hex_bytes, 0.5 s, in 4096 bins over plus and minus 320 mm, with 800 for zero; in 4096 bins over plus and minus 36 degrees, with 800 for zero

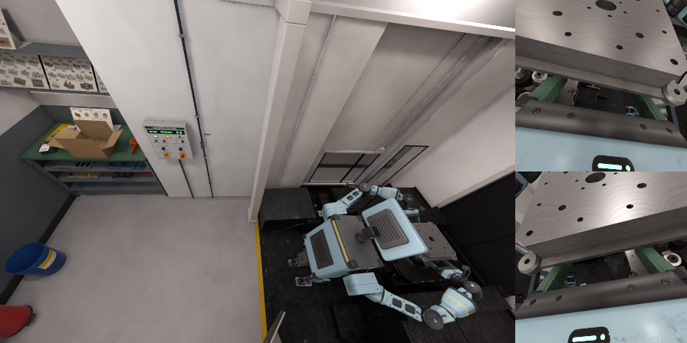R 1358 1174 265, -4 51 86, 100 1 4, 110. L 1338 1175 509, 11 51 -85, -99 2 -12, 110. Base. Camera 2476, 8 78 63, 99 -11 0

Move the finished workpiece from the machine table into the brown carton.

80080080080080080000080080080080080080000078D8007F4
